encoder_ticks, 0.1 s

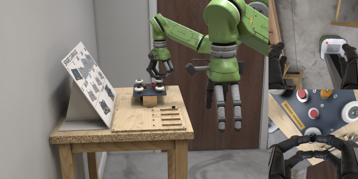R joints 24 13 17 84 119 150 127, 491 -378 901, 0 0 -100, 84 -54 0, 8, tips 19 -12 130, 18 12 131, -18 6 128, -18 -7 128. L joints 29 -36 90 64 73 -162 134, 385 363 1009, 0 0 -100, 0 -100 0, 126, tips 18 74 147, 18 -74 147, -18 -74 147, -18 74 147. Torso joints 771. Base. Camera 584 1164 1336, 2 -95 -30, -100 -1 -5
2318,2197,2237,3000,3396,3749,3496,8,19,-12,130,18,12,131,-18,6,128,-18,-7,128,2374,1640,3072,2772,2876,201,3574,126,18,74,147,18,-74,147,-18,-74,147,-18,74,147,771,0,0,2048

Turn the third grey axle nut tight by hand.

2313,2201,2201,3043,3373,3778,3779,0,19,-7,128,19,3,126,-18,3,126,-18,-4,126,2374,1641,3071,2771,2875,201,3574,126,18,74,147,18,-74,147,-18,-74,147,-18,74,147,771,0,0,2048
